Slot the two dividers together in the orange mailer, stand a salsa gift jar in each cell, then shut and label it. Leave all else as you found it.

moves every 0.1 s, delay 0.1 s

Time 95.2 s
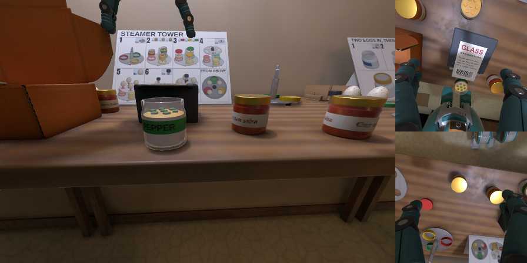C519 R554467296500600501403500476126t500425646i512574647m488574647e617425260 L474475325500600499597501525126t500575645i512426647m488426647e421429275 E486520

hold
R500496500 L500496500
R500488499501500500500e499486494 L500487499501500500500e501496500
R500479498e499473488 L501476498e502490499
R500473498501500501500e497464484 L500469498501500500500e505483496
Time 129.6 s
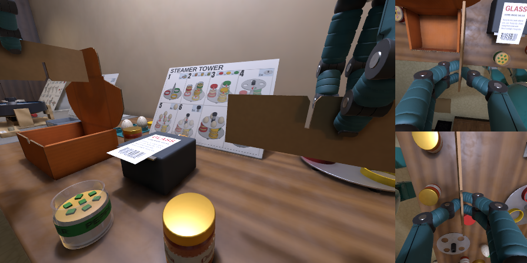C517 R527505275503600506548493588000t500492644i512507646m488507646e589445238 L427484304498599511587507451000t500506645i512492646m488492646e362445264 E529517

B494541499
B494541500
B494541500
B494541500
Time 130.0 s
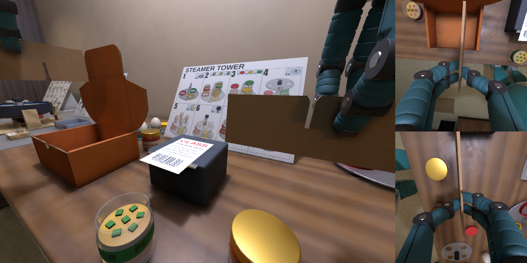C517 R527505275503600506548493588000t500492644i512507646m488507646e590445238 L427484304498599511587507452000t500506645i512493646m488492646e362445265 E529517

B494542500
B494541500
B495541500
B495540500
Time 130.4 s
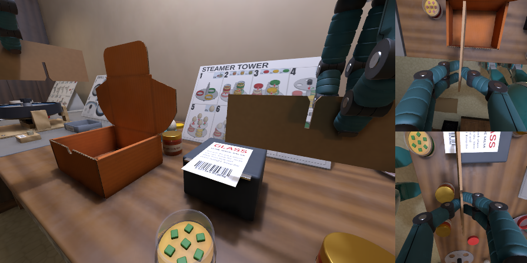C517 R527505275503600506548493588000t500492644i512507646m488507646e590445238 L427484304498599511587507451000t500506645i512493646m488492646e362445265 E529517

B494540500
B494539500
B494539500
B495538500
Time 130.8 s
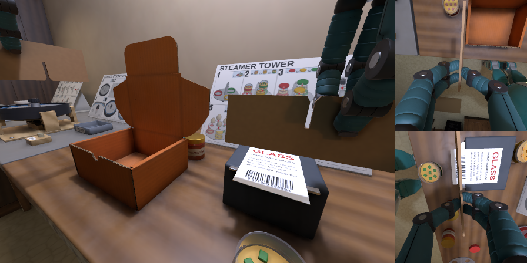C517 R527505275503600506548493588000t500492644i512507646m488507646e590445238 L427484304498599511587507451000t500506645i512493646m488492646e362445265 E529517

B495538500
B495537500
B495536500
B495535500
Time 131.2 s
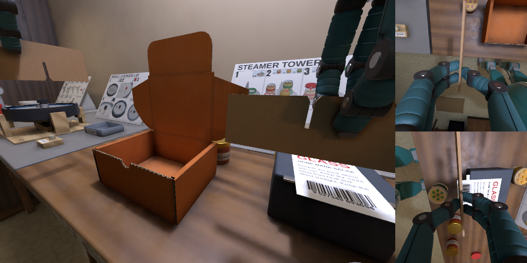C517 R527505275503600506548493588000t500492644i512507646m488507646e590445238 L427484304498599511587507451000t500506645i512493646m488492646e363445264 E529517

B495534500
B495533500
B495532500
B496531500
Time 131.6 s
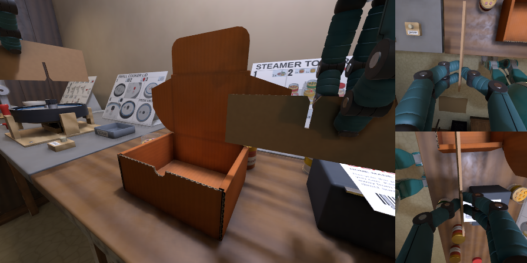C517 R527505275503600506548493588000t500492644i512507646m488507646e590445237 L427484304498599511587507451000t500506645i512493646m488492646e363445264 E529517

B496530500
B496528500
B496527500
B496526500
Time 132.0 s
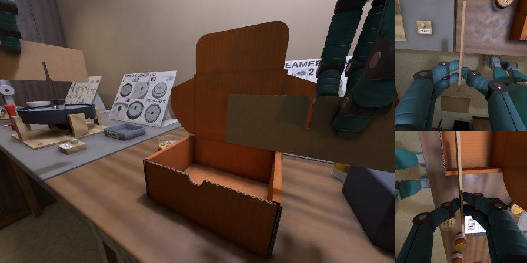C517 R527505275503600506548493588000t500492644i512507646m488507646e590445237 L427484304498599511587507451000t500506645i512493646m488492646e363445264 E529517

B497525500
B497523500
B497521500
B497520500
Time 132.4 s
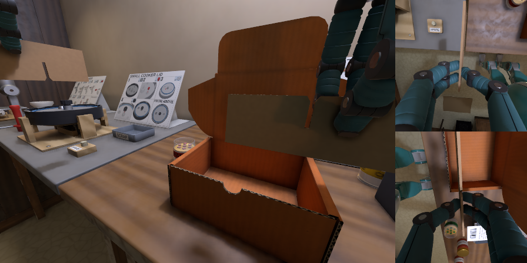C517 R527505275503600506548493588000t500492644i512507646m488507646e591445237 L427484304498599511587507451000t500506645i512493646m488492646e364445264 E529517

B497518500
B498517500
B498515500
B498514500
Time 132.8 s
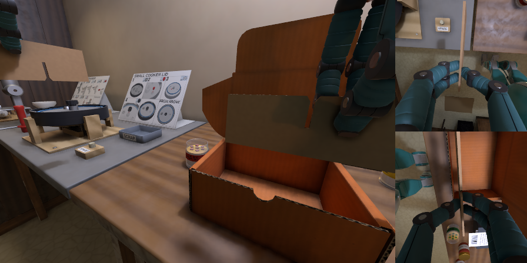C517 R527505275503600506548493588000t500492644i512507646m488507646e591445237 L427484304498599511587507451000t500506645i512493646m488492646e364445264 E529517

B498512500
B499510500
B499509500
B499507500
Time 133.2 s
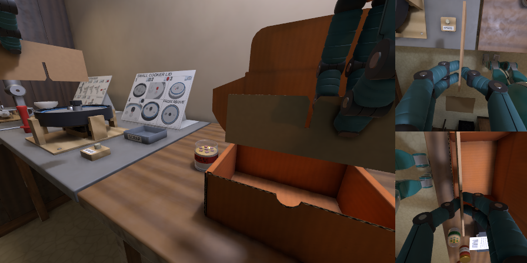C517 R527505275503600506548493588000t500492644i512507646m488507646e591445237 L427484304498599511587507451000t500506645i512493646m488492646e364445264 E529517

B499505500
Rt500514493i500487494m500487494 B499503500
B500502500
hold
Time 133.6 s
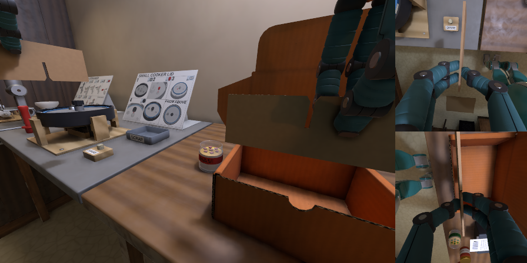C517 R527505275503600506548493588000t500492645i512507646m488507646e592445237 L427484304498599511587507451000t500506645i512493646m488492646e364445264 E529517

hold
hold
hold
E497500
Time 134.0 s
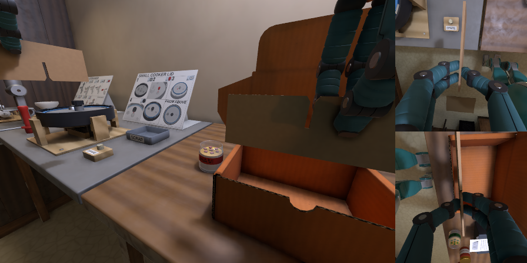C517 R527505275503600506548493588000t500492645i512507646m488507646e592444237 L427484304498599511587507451000t500506645i512493646m488492646e364445264 E529517

E479503
E450507
E421511
E407513
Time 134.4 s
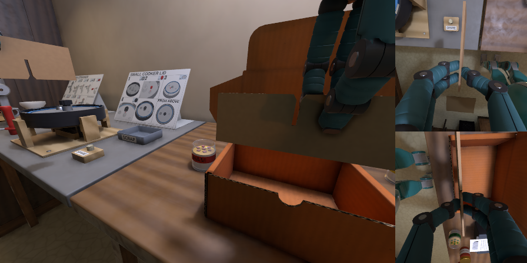C518 R521504279503600506537493593000t500492645i512507646m488507646e589444248 L418484295497599511592507462000t500506645i512493646m488492646e360444248 E522518

E415512
E443508
hold
hold
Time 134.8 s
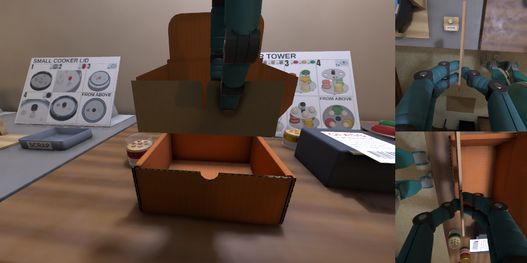C520 R501503284500600507505493600000t500492645i512507646m488507646e576443277 L399482266494599509600507494000t500506645i512493646m488492646e359443203 E503521

hold
Lt500478488m500521489
hold
hold
R502506514
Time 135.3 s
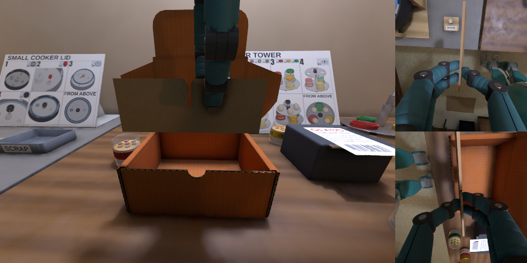C520 R500503284500600507503493600000t500492645i512507646m488507646e575443279 L398482264493599509600507496000t500506645i512493646m488493646e360443200 E502521

R504513527
R505518532
R504518529
R503511518
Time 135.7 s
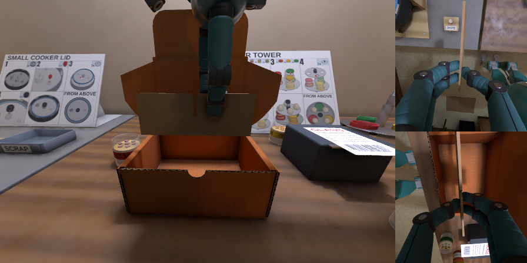C520 R501509296500600506503494600000t500492645i512507646m488507646e575448280 L398482264493599509600507496000t500506645i512493646m488493646e360443200 E502521

hold
R500500500
hold
R500503500
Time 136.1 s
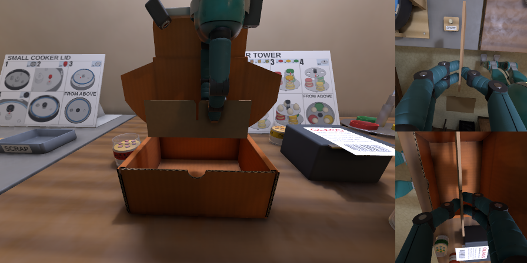C520 R502510298500600507503493600000t500492645i512507646m488507646e575449281 L398482264493599509600507496000t500506645i512493646m488493646e360443200 E502521

R498513501501500500500
R496526502
R497533502501500500500
R499533501
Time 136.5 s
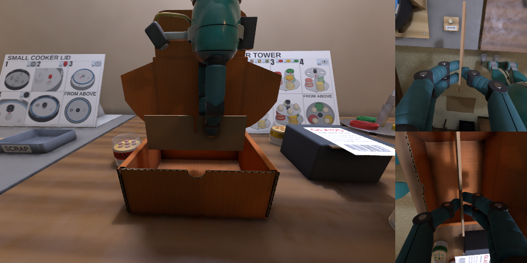C520 R501520298500600508503492600000t500492645i512507646m488507646e574454282 L398482264493599509600507496000t500506645i512493646m488493646e360443200 E502521

R500529500e499512502
R500523500
R500513500
hold
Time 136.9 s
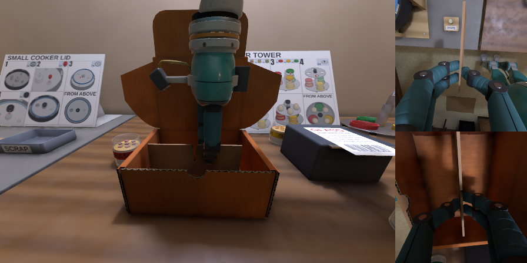C520 R501530298500600508503492600000t500492645i512507646m488507646e574459283 L398482264493599509600507496000t500506645i512493646m488493646e360443200 E502521

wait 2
R500501499
R500503500
R500504500
R500504500
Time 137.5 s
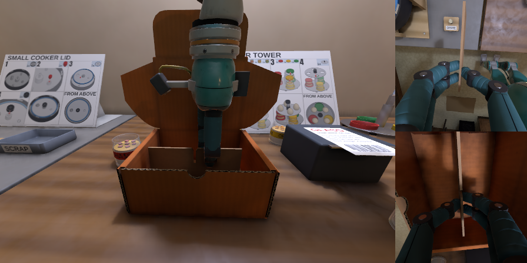C520 R501531298500600508503492600000t500492645i512507646m488507646e574460283 L398482264493599509600507496000t500506645i512493646m488493646e360443200 E502521

R500505500
R500505500
R500500500
hold
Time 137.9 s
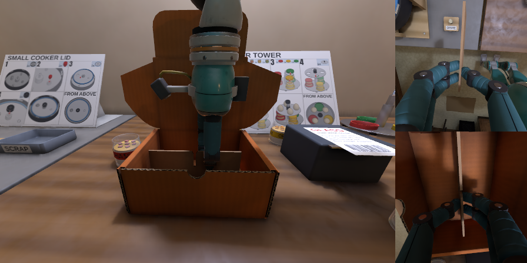C520 R501532298500600508503492600000t500492644i512507646m488507646e574460283 L398482264493599509600507496000t500506645i512493646m488493646e360443200 E502521

hold
hold
hold
hold
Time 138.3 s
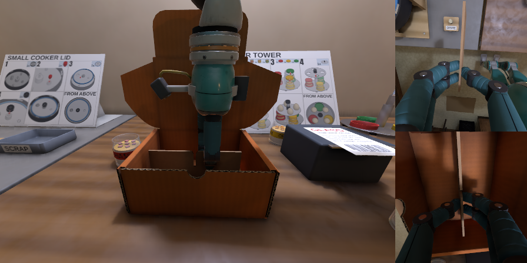C520 R501532298500600508503492600000t500492645i512507646m488507646e574460283 L398482264493599509600507496000t500506645i512493646m488493646e360443200 E502521

Rt500512494i500489495m500489495
Rt500505498i500495498m500495498
Rt500499500i500501500m500501500
Rt500498500i500502500m500502500
Rt500497500i500503500m500503500
Rt500496500i500504500m500504500
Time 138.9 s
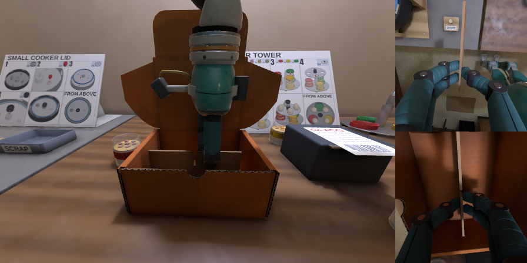C520 R501532298500600508503492600002t500490645i512509646m488509646e574460283 L398482264493599509600507496000t500506645i512493646m488493646e360443200 E502521

Rt500490500i500509500m500509500
Rt500492500i500509500m500509500
hold
hold
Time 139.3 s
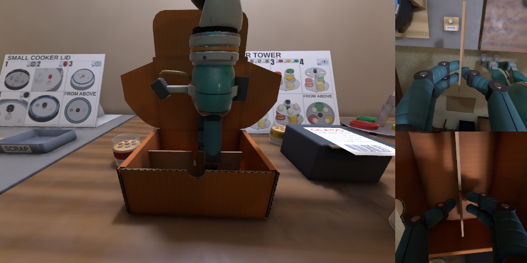C520 R501532298500600508503492600019t500481645i512518646m488517646e574460283 L398482264493599509600507496000t500506645i512493646m488493646e360443200 E502521

hold
hold
Rt500501500i500498500m500498500
Rt500504500i500496500m500496500
hold
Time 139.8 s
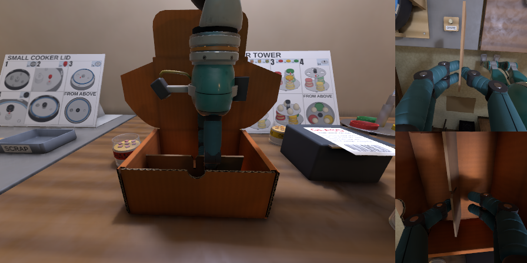C520 R501532298500600508503492600020t500481645i512518646m488518646e574460283 L398482264493599509600507496000t500506645i512493646m488493646e360443200 E502521

Rt500504500i500496500m500496500
Rt500504500i500496500m500496500
Ri500496500m500496500
Rt500501500i500499500m500499500
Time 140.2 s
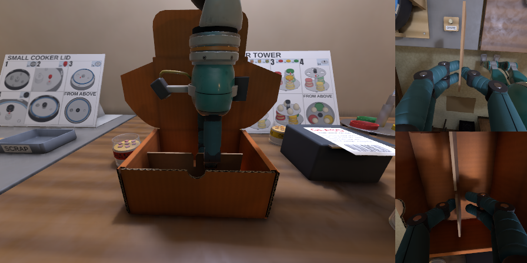C520 R501532298500600508503492600010t500486645i512513646m488513646e574460283 L398482264493599509600507496000t500506645i512493646m488493646e360443200 E502521

Rt500509496i500493497m500493497
Rt500501500i500499500m500499500
Rt500507497i500494498m500494498
Rt500512494i500490496m500490496
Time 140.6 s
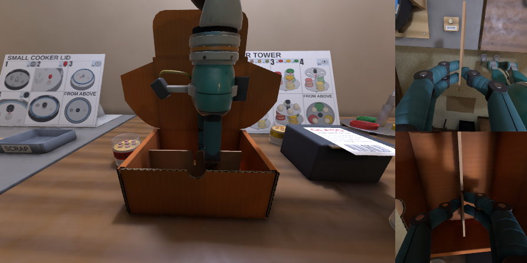C520 R501532298500600508503492600002t500490644i512510645m488510645e574460283 L398482264493599509600507496000t500506645i512493646m488493646e360443200 E502521

Rt500513494i500489496m500489496
Rt500510496i500491497m500491497
Rt500509496i500492497m500493497
Rt500508497i500494498m500494498
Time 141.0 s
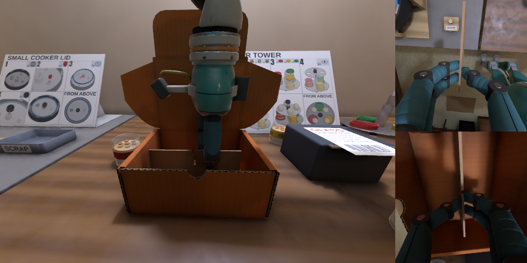C520 R501532298500600508503492600000t500492643i512508645m488508645e574460283 L398482264493599509600507496000t500506645i512493646m488493646e360443200 E502521

Rt500506498i500495498m500495498
Rt500504499i500497499m500497499
Rt500503499i500497499m500497499
Rt500501499i500499499m500499499
Rt500500499i500501500m500501500
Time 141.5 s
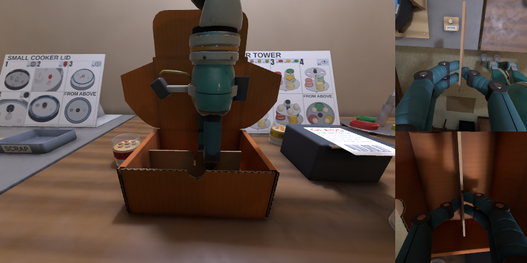C520 R501532298500600508503492600000t500492644i512508646m488508646e574460283 L398482264493599509600507496000t500506645i512493646m488493646e360443200 E502521

Rt500499500i500502500m500502500
Rt500499500
hold
hold
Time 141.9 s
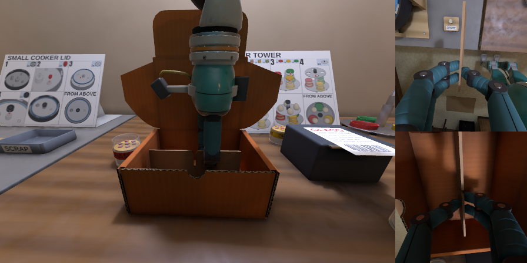C520 R501532298500600508503492600003t500490644i512510646m488510646e574460283 L398482264493599509600507496000t500506645i512493646m488493646e360443200 E502521

hold
R500500499t500498500i500501500m500501500
Rt500497501i500502500m500502500
R500500499t500497502i500502501m500502501
R500500499t500497502i500502501m500502501
Rt500498501
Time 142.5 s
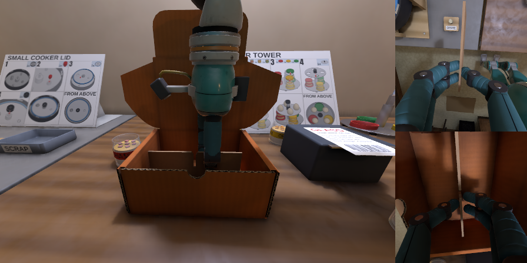C520 R501532298500600508503492600007t500487645i512512646m488512646e574460283 L398482264493599509600507496000t500506645i512493646m488493646e360443200 E502521

hold
Ri500501500m500501500
hold
hold
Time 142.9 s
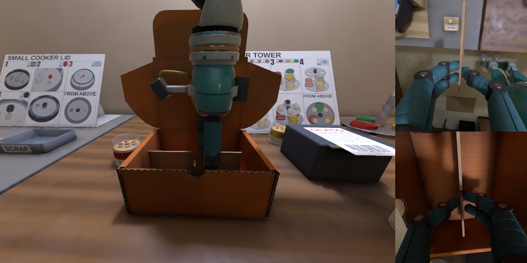C520 R501532298500600508503492600010t500486646i512513646m488513646e574460283 L398482264493599509600507496000t500506645i512493646m488493646e360443200 E502521

hold
hold
R500490500t500498500i500502500m500502500 L515503505
R500478500t500490500i500510500m500510500 L532506512
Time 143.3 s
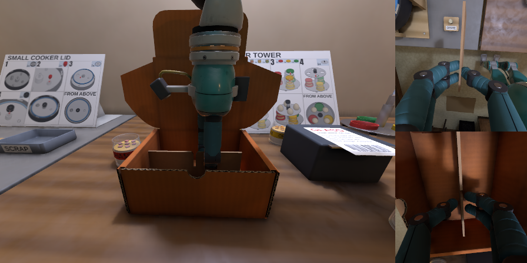C520 R501531298500600508503492600010t500486646i512513646m488513646e574459283 L398482264493599509600507497000t500506645i512493646m488493646e360443202 E502521

R500466500 L545508517499500500500
R504461499500499500500 L552509519
R522469494499496499500 L555510519499499499500
R543483489499492497500 L556511518e523495568
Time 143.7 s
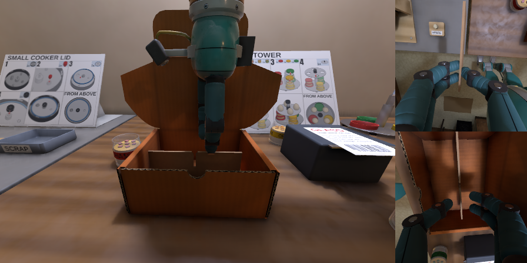C520 R502517297500600508501492600029t500476646i512522647m488522646e578452280 L418486271493599508600508496000t500506645i512493646m488493646e363440228 E502521

R555491488499490497500 L557512517e528496565
R558494490499490497500e549492474 L557513515500500500500e534497562
R558495491498490497500 L556516513e539500558
R558494492499490497500 L556516511500500499500e542501552
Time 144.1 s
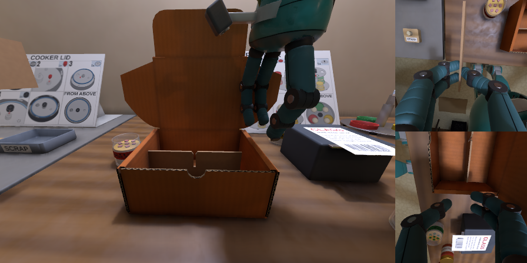C520 R526513292503600507487493599030t500476646i512523647m488523647e599448269 L442491278492599507600508497000t500506645i512493646m488493646e378439256 E502521

R558495492499489497500 L556517510e546503547
R558495491499489496500 L557518509501499499500e550503542
R558496491499489496500 L557519508
R557497491500488496500 L556519508
